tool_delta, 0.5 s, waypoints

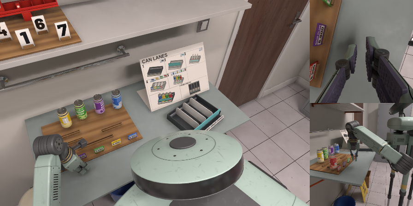R -258 855 446, 22 95 21, 70 -1 -71, 14. Base. Camera 948, 3 72 69, 100 -4 0

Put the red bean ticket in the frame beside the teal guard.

R435409491492504526501 B500500500
